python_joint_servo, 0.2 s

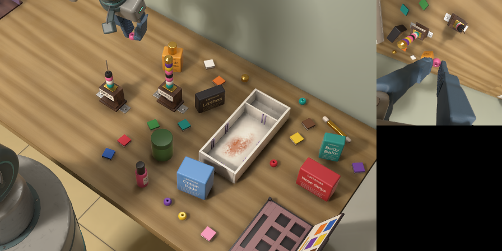R joints -11 15 120 0 28 -2, 529 101 211, 28 6 -96, -23 97 -1, 16. Torso joints 178. Base. Camera -119 -652 1176, 44 39 -81, 66 -75 0
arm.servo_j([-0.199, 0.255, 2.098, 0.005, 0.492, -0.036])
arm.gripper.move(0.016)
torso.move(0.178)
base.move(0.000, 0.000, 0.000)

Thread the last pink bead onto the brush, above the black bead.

arm.servo_j([-0.266, 0.181, 2.203, -0.013, 0.475, 0.020])
arm.gripper.move(0.012)
